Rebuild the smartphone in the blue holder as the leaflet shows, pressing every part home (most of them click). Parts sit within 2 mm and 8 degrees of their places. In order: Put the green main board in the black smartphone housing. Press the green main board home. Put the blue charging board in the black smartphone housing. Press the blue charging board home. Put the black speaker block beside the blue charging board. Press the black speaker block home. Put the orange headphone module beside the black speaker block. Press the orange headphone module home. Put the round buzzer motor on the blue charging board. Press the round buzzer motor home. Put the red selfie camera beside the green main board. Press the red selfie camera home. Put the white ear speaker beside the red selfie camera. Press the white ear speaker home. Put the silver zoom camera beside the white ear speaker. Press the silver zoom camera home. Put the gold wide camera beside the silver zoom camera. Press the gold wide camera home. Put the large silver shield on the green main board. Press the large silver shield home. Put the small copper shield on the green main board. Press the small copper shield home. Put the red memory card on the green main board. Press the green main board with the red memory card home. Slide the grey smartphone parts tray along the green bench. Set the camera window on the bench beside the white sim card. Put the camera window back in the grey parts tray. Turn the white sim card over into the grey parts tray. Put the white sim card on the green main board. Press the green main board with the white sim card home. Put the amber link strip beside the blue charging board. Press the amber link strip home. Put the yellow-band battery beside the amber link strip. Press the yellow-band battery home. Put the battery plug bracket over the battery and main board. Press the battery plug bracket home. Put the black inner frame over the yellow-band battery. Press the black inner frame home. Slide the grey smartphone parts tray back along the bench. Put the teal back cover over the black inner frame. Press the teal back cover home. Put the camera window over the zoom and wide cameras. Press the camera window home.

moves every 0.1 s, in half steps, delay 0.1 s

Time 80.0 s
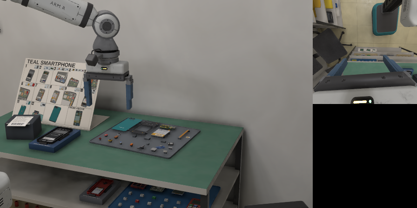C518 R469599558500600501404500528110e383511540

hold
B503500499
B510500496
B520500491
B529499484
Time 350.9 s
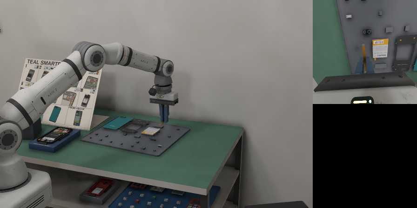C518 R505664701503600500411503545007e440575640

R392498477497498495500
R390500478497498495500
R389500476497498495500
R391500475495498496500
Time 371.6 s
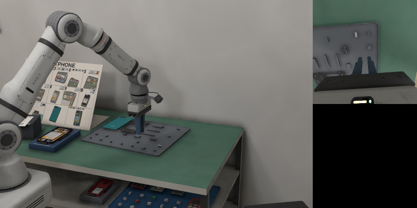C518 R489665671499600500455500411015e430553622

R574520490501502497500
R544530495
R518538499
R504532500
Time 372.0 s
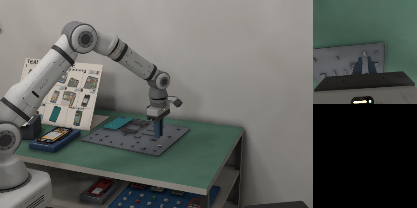C518 R505669668499600501454500411015e440562623

R500520500
R499508498
hold
R500500500
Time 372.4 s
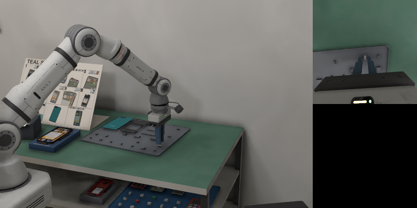C518 R506674668500600501454500411015e442564624

hold
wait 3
R500510500
R500518500
R500518500
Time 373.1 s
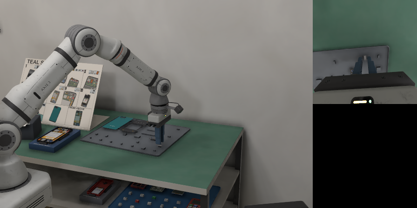C518 R506675668500600501454501411015e442564624

R500510500
R499504498
hold
R500500500
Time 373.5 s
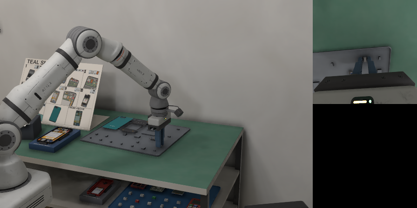C518 R506678668500600501454500411015e443565625

R500500500500500500493
hold
hold
hold
hold
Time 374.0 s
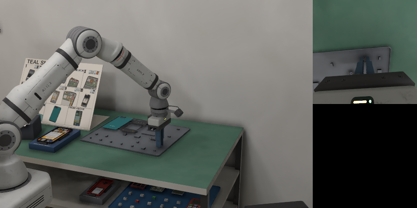C518 R506678668500600501454500411007e443565625

R500498500500500500497
hold
hold
R500500500
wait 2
R500488500
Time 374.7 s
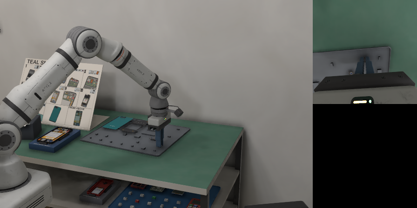C518 R506678668500600500454500411006e443565625

R500472500
R496454500
R485448502
R453454512
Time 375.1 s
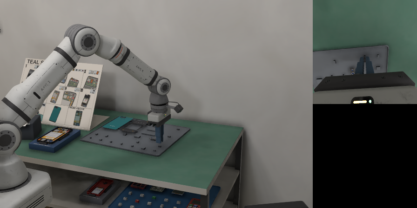C518 R505672668500600501454501411006e441563624

R423468519500498500500
R401482523
R395494524498498501500
R393498525499496503500
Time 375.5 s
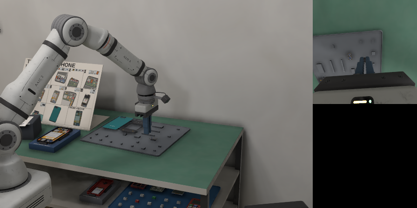C518 R491665672501600501455501411006e431554623

R393500525
R392500523501498502500
R392500523500498500500
R395498524500496500500
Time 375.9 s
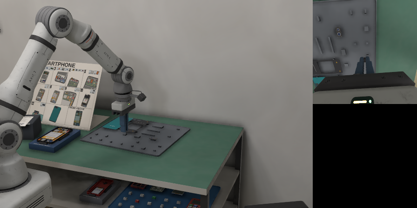C518 R464665678500600500457500410006e416546624

R395498524
R393500525501498502500
R393500525501498502500
R393498525499496503500
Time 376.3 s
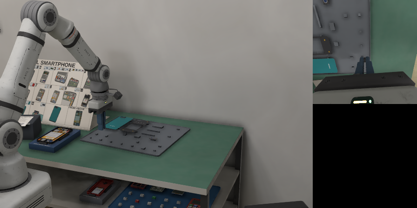C518 R441665683500600500458501409006e404543625

R395498524
R395500524500498500500
R398502525500498500500
R408506521501498502500
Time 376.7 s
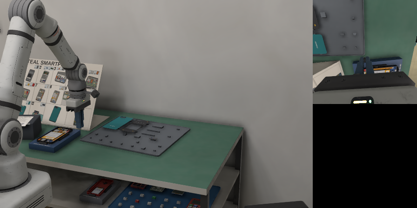C518 R421665688500600500460500408006e397541626

R426512517501498502500
R455520511
R480528505
R497524502
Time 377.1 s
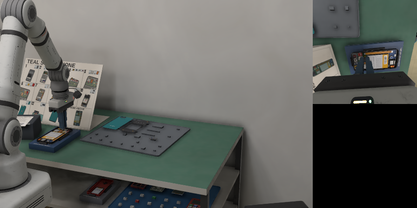C518 R405667692500600500461500408006e391542629

R500514500
R500506500
hold
hold
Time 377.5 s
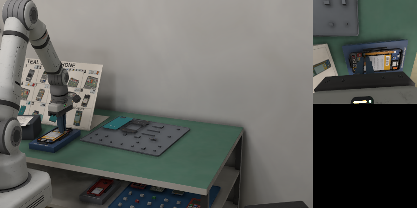C518 R404671692500600500461500408006e391543631

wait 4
R500502500
hold
hold
R499500498
hold
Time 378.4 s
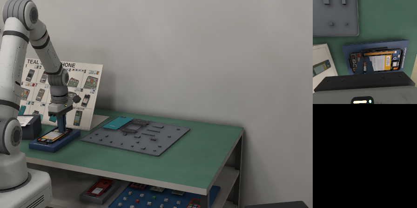C518 R404671692500600500461500408006e391543631

hold
R500500500500498500510
R502500499500498500505
hold
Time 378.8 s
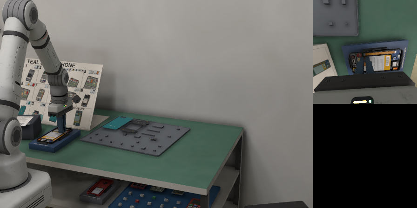C518 R404672692500600500462500408006e391543631

hold
R500498500
R498496501
R500494500
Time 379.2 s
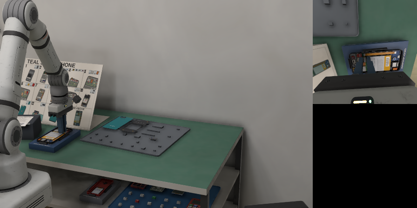C518 R404672692500600500462500407011e391543631

R500496500
hold
hold
R509498495493500485489
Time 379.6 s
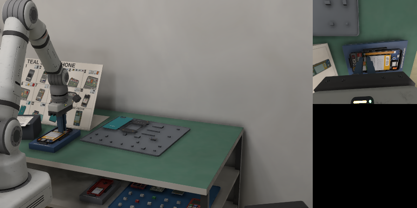C518 R404671692500600500462500407011e391543631

R516498492489500474500
R511500498493500481500
R504504500
R502506499499500498500
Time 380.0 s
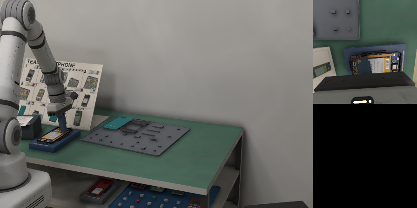C518 R407671691512599495462500408000e389544633

R500508500
R500510500
R500512500
hold
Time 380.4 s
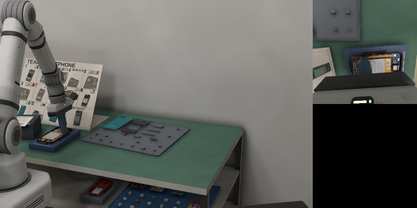C518 R407671691513599495462500408000e389544633

hold
R500498500
R500486500
R503472501500502500500
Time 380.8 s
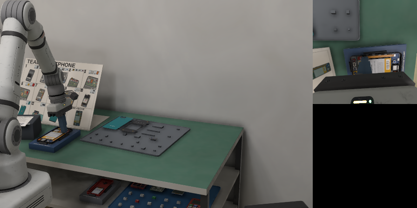C518 R407670691512599494462500408000e389544632

R509466499502506499540
R533476504503520501540
R558486507505534501540
R583494510507546503540
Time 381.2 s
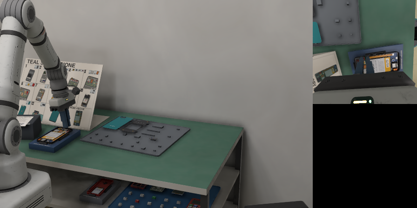C518 R414665692511599495449502414015e391542629

R596498512508556502540
R603500515507560500540
R603500519507560500540
R600500526507560503537
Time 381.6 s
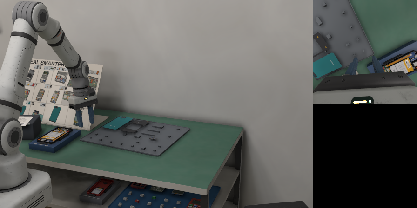C518 R435665695508600496417504444051e402546632

R598500534507562503500
R594500543505562501500
R589500551505560501500
R586500560505560501500
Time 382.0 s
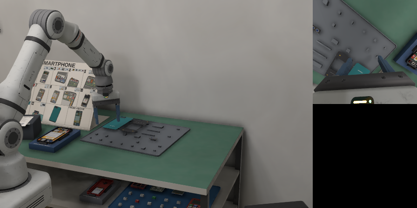C518 R453665703504600498402504482079e411552637

R582502565505560504500
R575502566505558504500
R571504562504554502500
R557512552503544501500
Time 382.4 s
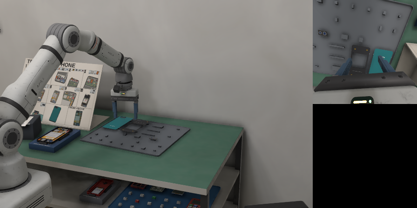C518 R471665717500600500403501526079e423565645

R543522540503534501500
R525532522503518501500
R510538508500506500500
R501530502
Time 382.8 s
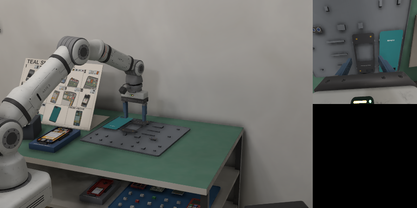C518 R479671724499600500411499545079e429578652

R498518501
R499508498
R499504498
hold
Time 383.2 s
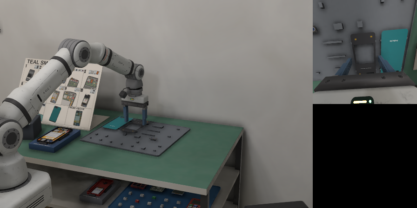C518 R479674724500600500411500546079e430580653

hold
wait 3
R500508500
R500516500
R500516500
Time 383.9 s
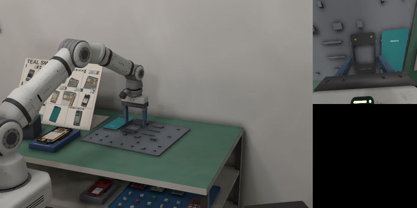C518 R479676724500600500411500546079e430581653

R500510500
hold
hold
R500500500502500499497
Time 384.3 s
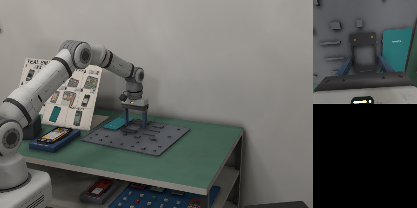C518 R479678724500600500411500546079e431582654

hold
hold
R500498500500500500497
hold
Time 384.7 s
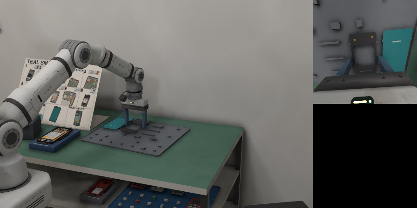C518 R479678724500600501411500546074e430581653

R499498498500500500497
hold
R500500500500500500497
hold
hold
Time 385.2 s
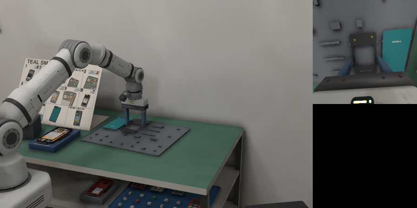C518 R479678724500600501411500546070e430581653

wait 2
R500488500
R500470500
R500440500
R495420496
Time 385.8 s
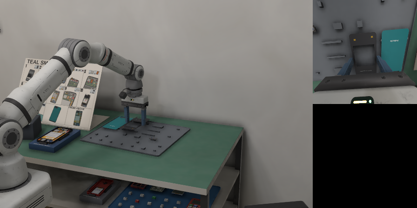C518 R479671724500600501411500546070e429579652

R481418484
R464432468
R443454448498498501500
R426474435
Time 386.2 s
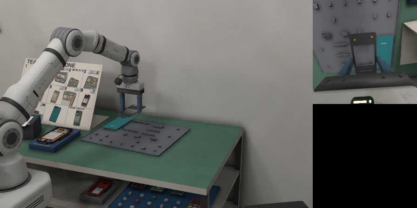C518 R471657717500600501411500545070e423565645

R418488430500498500500
R418496430500496500500
R413500434
R410500440499498503500
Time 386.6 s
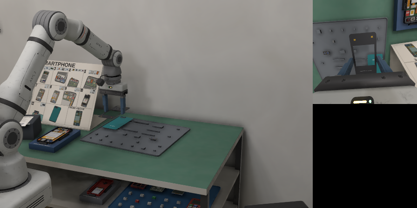C518 R456655704500600501410500543070e414553636

R405498448499496503500
R404498453
R399500461498498501500
R396500467500498500500
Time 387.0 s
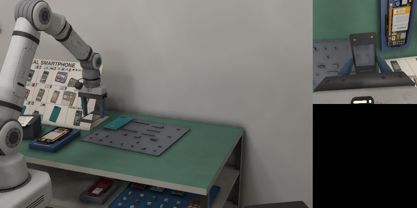C518 R435655693500600501409499542070e403543626

R396500475500496500500
R396500479
R400506481498498501500
R406514484498496501500
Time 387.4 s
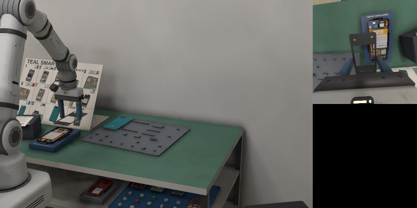C518 R409656687500600500408500540070e390537619

R428530490
R454546493
R479554496
R493552497501500502500
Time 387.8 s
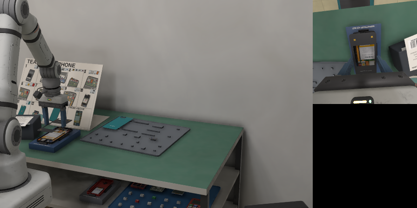C518 R398665686500600500408500538070e387539623

R499538498
R500522500
hold
hold
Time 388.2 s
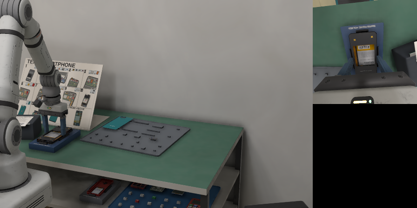C518 R398671685500600500408500538070e388540626

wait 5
R500500500
R500502500
hold
hold
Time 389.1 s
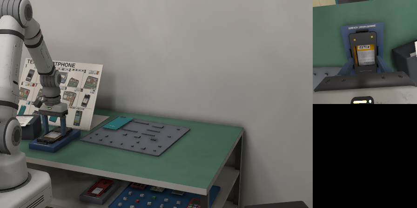C518 R398671686500600500408499538070e388541627

hold
R500500500499500498504
hold
R500500500500500500500
hold
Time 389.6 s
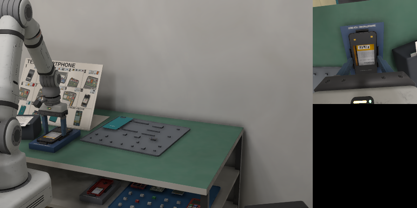C518 R398671686500600500408500538074e388541627

R500498500
R500496500
R500496500
hold
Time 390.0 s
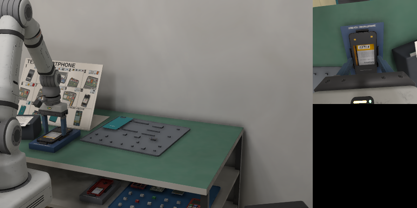C518 R398670686500600500408500538074e388541627

hold
R500498500500500500475
hold
hold
R499502498
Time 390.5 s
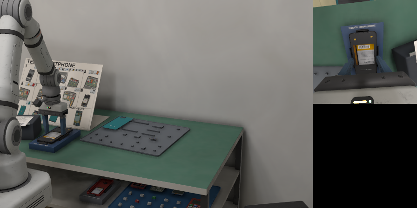C518 R398670686500600500408500538059e388540626

R499504498
R500506500
R500508500
R500508500
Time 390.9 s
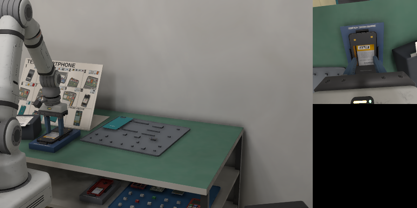C518 R398671686500600500408500538049e388541627

R500512500
R500516500
R500520500
R500522500
